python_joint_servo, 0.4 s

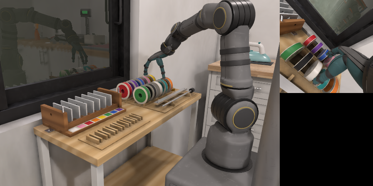R joints -44 4 -81 105 34 48 -54, 449 -183 97, 0 0 -100, 100 1 0, 81, tips 12 -8 104, 18 87 105, 3 87 105. Torso joints 425. Base. Camera -76 667 322, 55 -78 -30, -81 -58 2
arm.servo_j([-0.767, 0.065, -1.413, 1.841, 0.597, 0.831, -0.939])
arm.gripper.move(0.081)
arm.move_thumb(0.012, -0.008, 0.104)
arm.move_index(0.018, 0.087, 0.105)
arm.move_middle(0.003, 0.087, 0.105)
torso.move(0.425)
base.move(0.000, 0.000, 0.000)

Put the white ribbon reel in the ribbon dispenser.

arm.servo_j([-0.741, 0.086, -1.398, 1.868, 0.637, 0.810, -0.977])
arm.move_middle(0.003, 0.086, 0.105)
